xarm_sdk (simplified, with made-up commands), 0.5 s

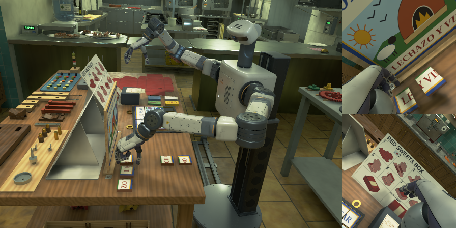R 534 -324 279, 0 0 -100, 100 0 0, 96, tips 15 -12 123, 21 106 124, 4 106 125, -13 107 122, -28 104 102. L 646 298 50, -1 0 -100, -98 22 1, 40, tips 15 -9 124, 15 -85 125, 7 -44 74, -10 -40 66, -21 -40 59. Base. Camera 718 1161 667, -24 -87 -43, -97 23 6
right.set_servo_cartesian([534.5, -323.6, 279.3, -180.0, 0.0, 90.0])
right.set_gripper_position(850)
right.move_thumb(14.9, -12.0, 123.1)
right.move_index(21.1, 105.6, 124.2)
right.move_middle(3.9, 106.3, 125.3)
right.move_ring(-12.5, 106.7, 121.6)
right.move_little(-28.1, 104.4, 102.2)
left.set_servo_cartesian([645.8, 297.5, 49.9, 179.6, -0.2, -102.5])
left.set_gripper_position(358)
left.move_thumb(14.8, -8.7, 124.3)
left.move_index(15.1, -84.5, 125.3)
left.move_middle(6.6, -43.8, 74.2)
left.move_ring(-9.6, -40.4, 66.2)
left.move_little(-21.4, -39.5, 59.5)
base.move(0.0, 0.0, 0.0)

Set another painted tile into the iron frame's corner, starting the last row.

right.set_servo_cartesian([534.4, -323.8, 279.0, -180.0, 0.0, 90.0])
left.set_servo_cartesian([650.8, 308.3, 36.4, 179.9, -0.1, -100.5])
left.set_gripper_position(357)
left.move_thumb(14.8, -8.8, 124.3)
left.move_index(15.1, -84.3, 125.3)
left.move_middle(6.7, -43.8, 73.7)
left.move_ring(-9.6, -40.4, 65.6)
left.move_little(-21.2, -39.5, 59.5)
base.move(0.0, 0.2, 0.0)
